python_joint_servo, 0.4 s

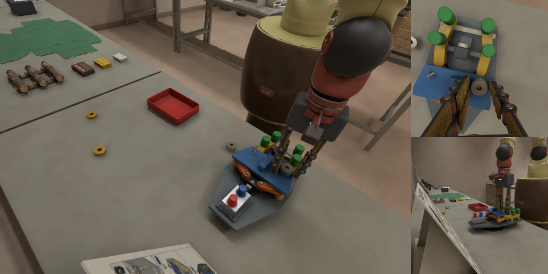R joints -22 23 36 91 0 30 -168, 540 212 116, 0 0 -100, -18 98 0, 35. Torso joints 273. Base. Camera 927 226 504, -60 -39 -70, -61 79 8
arm.servo_j([-0.391, 0.399, 0.624, 1.584, 0.005, 0.527, -2.935])
arm.gripper.move(0.035)
torso.move(0.273)
base.move(0.000, 0.000, 0.000)

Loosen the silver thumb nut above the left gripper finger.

arm.servo_j([-0.390, 0.398, 0.625, 1.586, 0.010, 0.523, -2.935])
